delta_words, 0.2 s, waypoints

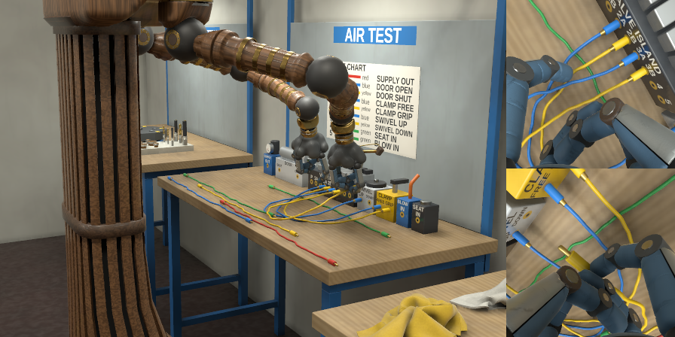R 323 526 2185, 15 97 17, -87 21 -44, 0, tips 0 35 115, 11 1 157, 0 -7 139, -11 1 157. L 214 516 2421, 10 90 42, 73 -36 58, 0, tips 0 -35 115, 43 0 178, 0 7 139, -43 0 178. Base. Camera 628, 0 20 98, 100 0 0

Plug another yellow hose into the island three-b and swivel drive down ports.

R left 7 up 5 away 23 cw 1t500499505i492500494m500495493r508500494 L left 39 up 1 away 46 tipnear 3 ccw 16 tipright 1t500500507i514500502m500506491r487500502 B500500500
